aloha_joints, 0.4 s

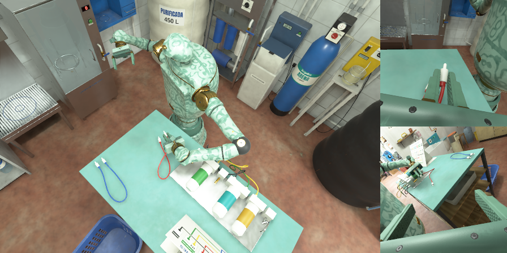R joints -11 52 50 133 -79 92 -51, 331 -286 217, 33 89 -31, 86 -41 -29, 110. L joints 32 93 -41 124 -42 65 -117, 338 236 108, -4 -92 -39, -100 7 -6, 14. Torso joints 282. Base. Camera 636 741 1186, -36 -38 -85, -82 56 9
[0.550, 1.621, -0.720, 2.161, -0.737, 1.127, -2.046, 0.12, -0.198, 0.904, 0.864, 2.319, -1.371, 1.607, -0.885, 1.00, 0.282, 0.000, 0.000, 0.000]

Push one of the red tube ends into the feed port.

[0.645, 2.093, -1.131, 2.246, -0.367, 1.230, -2.529, 0.00, -0.199, 0.905, 0.869, 2.320, -1.371, 1.609, -0.884, 1.00, 0.281, 0.000, 0.000, 0.000]
